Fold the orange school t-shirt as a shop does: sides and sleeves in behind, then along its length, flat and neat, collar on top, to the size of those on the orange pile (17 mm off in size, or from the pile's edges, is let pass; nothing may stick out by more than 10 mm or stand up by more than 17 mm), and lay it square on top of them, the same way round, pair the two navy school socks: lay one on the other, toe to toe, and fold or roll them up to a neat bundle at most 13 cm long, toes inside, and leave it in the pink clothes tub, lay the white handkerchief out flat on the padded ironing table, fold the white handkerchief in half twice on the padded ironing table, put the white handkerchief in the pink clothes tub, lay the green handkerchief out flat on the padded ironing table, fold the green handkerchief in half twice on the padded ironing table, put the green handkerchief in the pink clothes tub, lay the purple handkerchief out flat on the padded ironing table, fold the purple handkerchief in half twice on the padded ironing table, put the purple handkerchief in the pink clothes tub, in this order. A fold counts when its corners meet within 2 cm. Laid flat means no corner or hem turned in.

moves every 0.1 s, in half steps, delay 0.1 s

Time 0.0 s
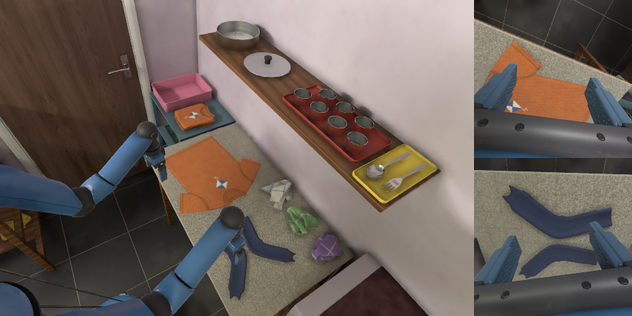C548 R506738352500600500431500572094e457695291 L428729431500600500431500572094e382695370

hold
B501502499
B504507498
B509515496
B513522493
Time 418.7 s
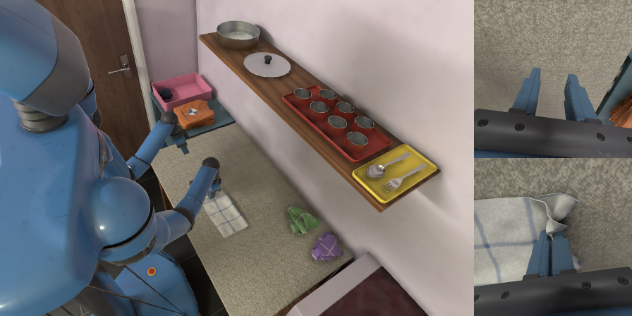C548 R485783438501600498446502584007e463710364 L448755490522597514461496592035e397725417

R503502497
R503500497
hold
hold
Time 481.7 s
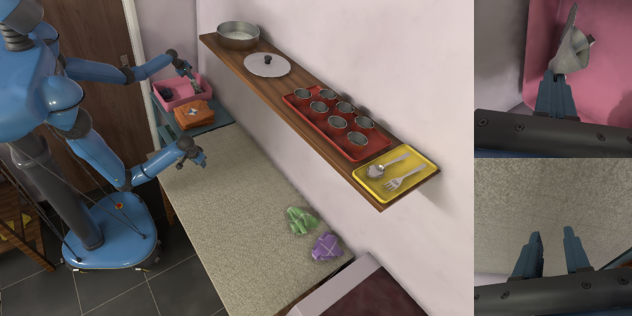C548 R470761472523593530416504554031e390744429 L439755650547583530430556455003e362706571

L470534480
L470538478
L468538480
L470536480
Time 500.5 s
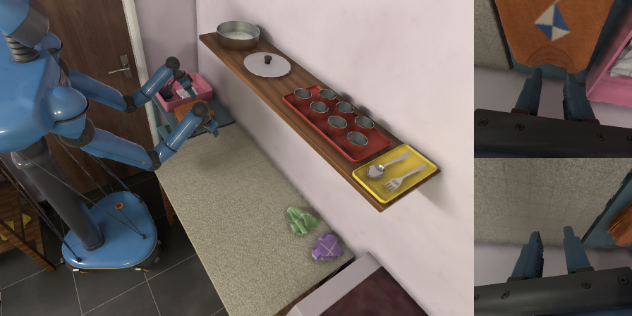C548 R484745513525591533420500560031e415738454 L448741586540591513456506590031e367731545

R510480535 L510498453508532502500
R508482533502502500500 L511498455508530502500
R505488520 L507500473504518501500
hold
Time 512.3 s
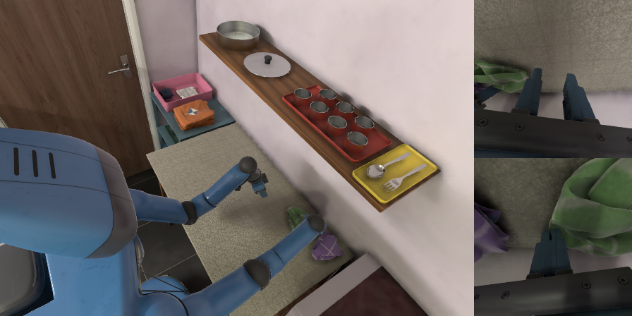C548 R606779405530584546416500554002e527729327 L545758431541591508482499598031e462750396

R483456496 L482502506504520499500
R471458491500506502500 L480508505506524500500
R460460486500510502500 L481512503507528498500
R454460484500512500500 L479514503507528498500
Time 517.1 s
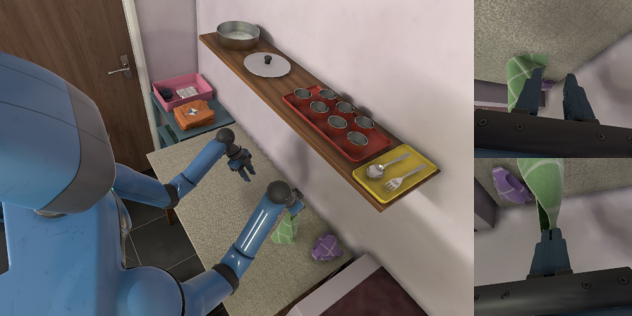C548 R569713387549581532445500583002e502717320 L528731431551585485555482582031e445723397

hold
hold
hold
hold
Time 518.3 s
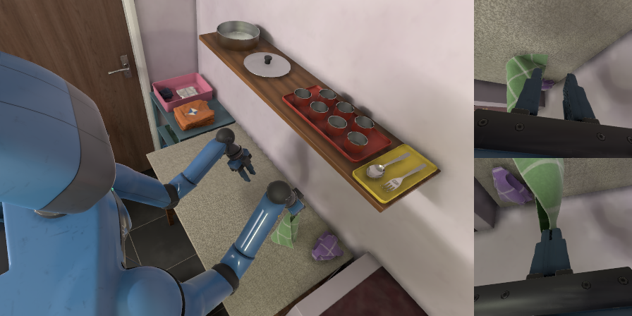C548 R569713387549581532445500583002e502717320 L528731431551585485555482582031e445722397

hold
hold
hold
hold
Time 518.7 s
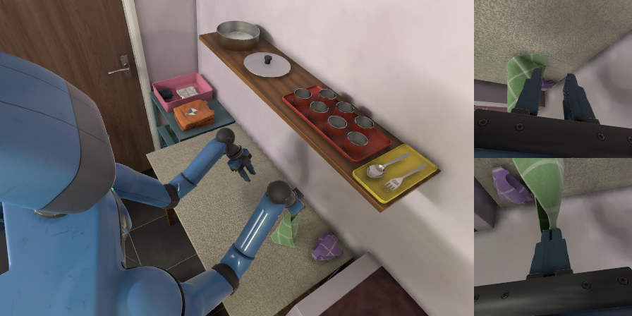C548 R569713387549581532445500583002e502717320 L528731431551585485555482582031e445722397

hold
hold
hold
hold
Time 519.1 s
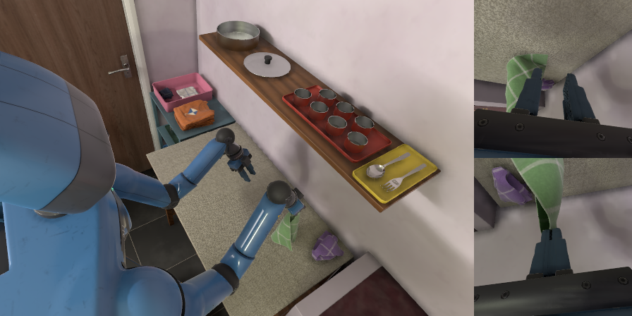C548 R569713387549581532445500583002e502717320 L528731431551585485555482582031e445722397

hold
hold
hold
R500498500 L500498500
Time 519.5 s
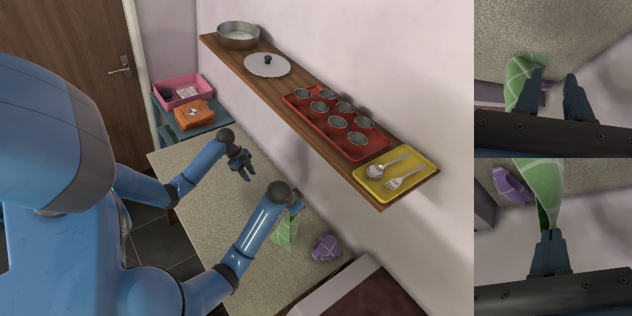C548 R569713387549581532445500583002e502717320 L528731431551585485555482582031e445722397

R500488500e498490500 L500488500e500488500
R500472500e498474500 L500472500e500472500
R498458500e500462500 L499458498e500462500
R499450498e501458502 L499450498e503458503
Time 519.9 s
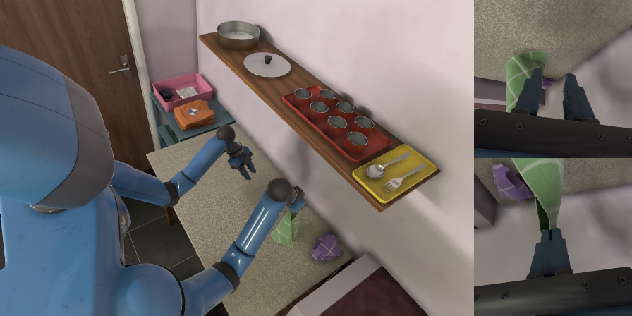C548 R569708387549581532445500583002e502711320 L528725431551585485555482582031e445717397

R499450498e501458502 L498452500e503458503
R500458500e500460500 L500458500e500460500
R500462500e498462500 L500460500e500460500
R500460500e498462500 L500460500e500460500
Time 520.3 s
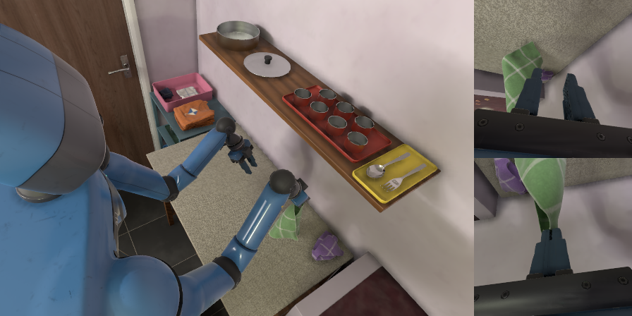C548 R569698387549581532445500583002e502702320 L528715431551585485555482582031e446708397

R500462500e498462500 L500462500e500460500
R500460500e498462500 L500460500e500460500
R498464500e497464497 L498464500e498462500
R498478500e495472495 L498478500e495468497
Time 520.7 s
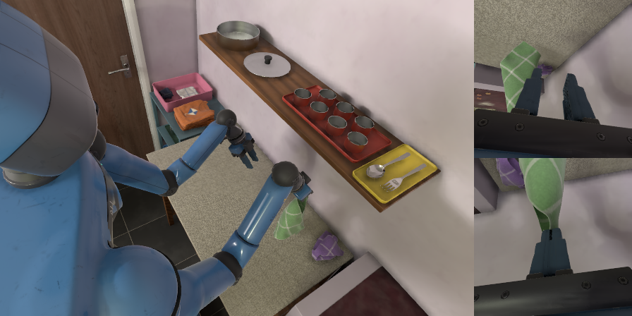C548 R569689387549581532445500583002e502693320 L528706431551585485555482582031e446699397

hold
hold
R502498500
hold
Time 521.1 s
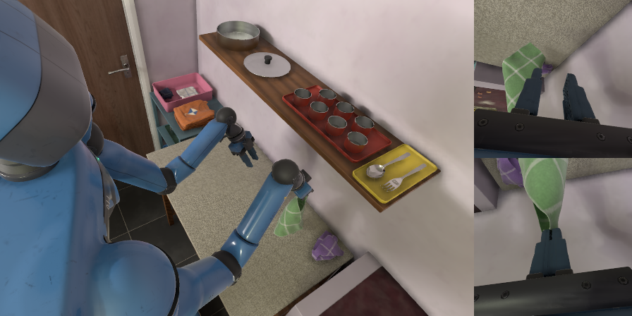C548 R569689387549581532445500583002e502692320 L528706431551585485555482582031e445697397

hold
hold
R499498498502502500500 L499498498
R497498497507512504500 L490506489497492495500
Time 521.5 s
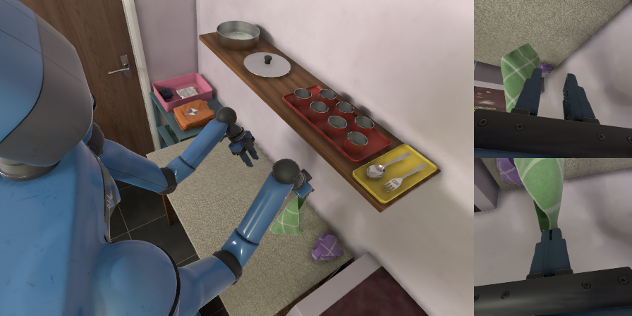C548 R569688387549581532445500584002e502692320 L528706431551585485555482582031e445698397

R495500497513524507500 L483514479494484490500
R495498497516528510500 L479516476495480488500
R493498496518526511500 L479516476495478488500
R493498496516526510500 L479518476493480488500
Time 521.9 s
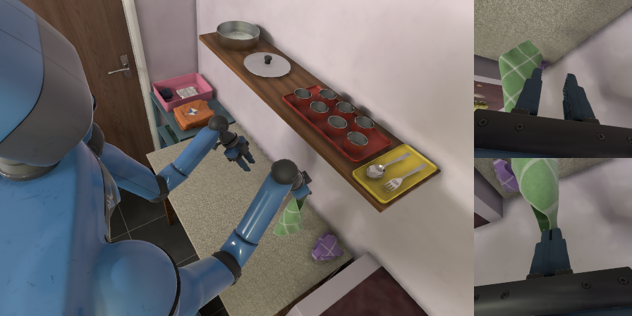C548 R568688386549581532461488591002e501692319 L524709427558580489543481589031e438702391

R495500495516528510500 L479518476493480488503
R497500497516528510500 L479518478495480488500
R495500497516528510500 L481516479495480488500
R495500497516528510500 L481516477493480488500
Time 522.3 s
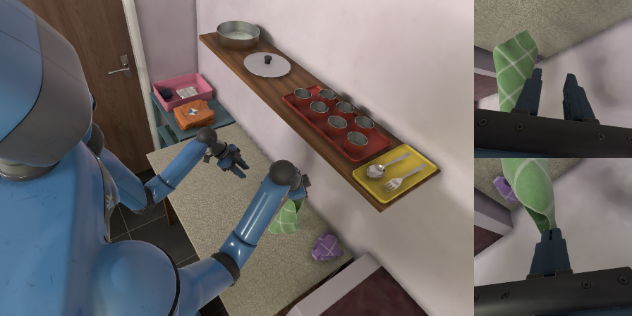C548 R567688385550581532482474595002e501693319 L520713422567574495527483595031e427707382

R495500497518526511500 L479518476493480488500
R495498497518526511500 L477518478495480488500
R495498495516528510500 L477518476495480488500
R495500497515528512500 L483520471495484486500
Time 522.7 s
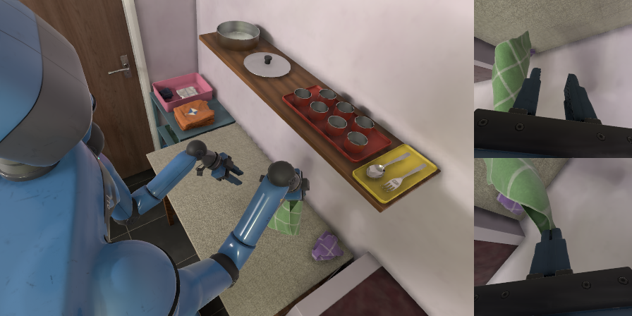C548 R566688385550581532505461592002e500693318 L515717417573568503510486599034e416710372

R495500497516526510500 L484522465494490482500
R495498497516526510500 L485522463495490480503
R495498497518526511500 L485522463497490481500
R495498497516526510500 L485520461496492483500
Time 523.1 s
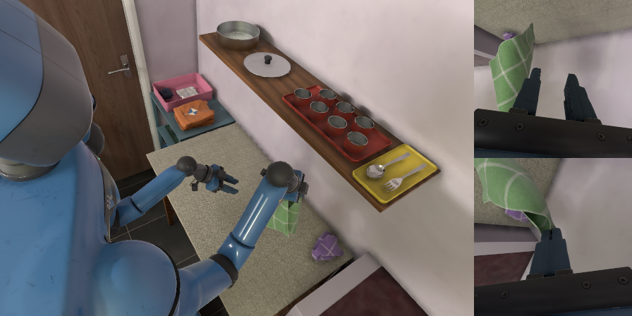C548 R565688384549581532527451583002e499694318 L511722409581558507498489599034e402710362

R495500497516528510500 L483520461496492483500
R497500497516528510500 L485522463497490481500
R497500497516526510500 L484522465495490480500
R495500497517526513500 L483522463495490480500
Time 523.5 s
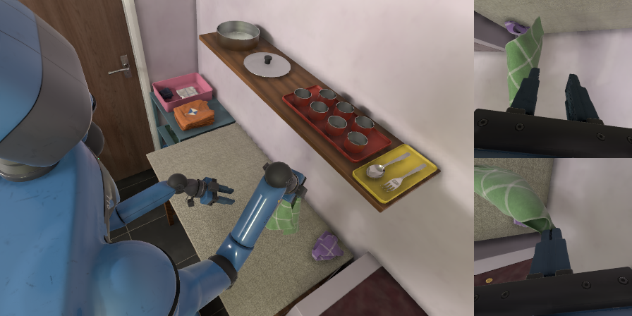C548 R564688383550581532548444568002e499694318 L508727401588546512490493599037e389707355

R495500497517528513500 L483522463497490481503
R495498497516528510500 L483522463496490483500
R495498497515524508500 L484520467496492483500
R496500499509514506500 L491512479499496489500
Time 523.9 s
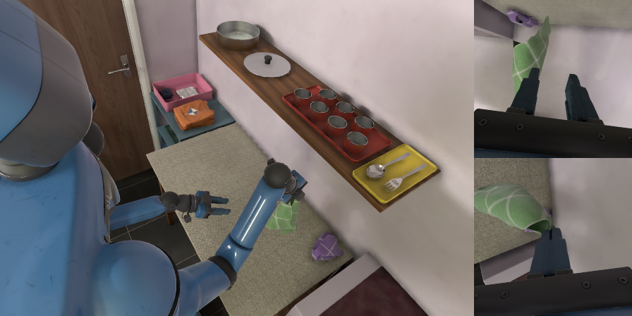C548 R563688382549581532565442549002e498695317 L504732393592534518482499598037e377704354

hold
R502500500 L500498498
R502500499500500500500
hold
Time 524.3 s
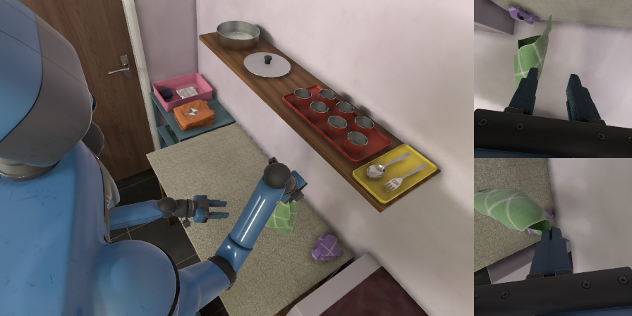C548 R563689382549581532568442545002e498695317 L503733391593531519481499598040e373703356

hold
hold
hold
hold
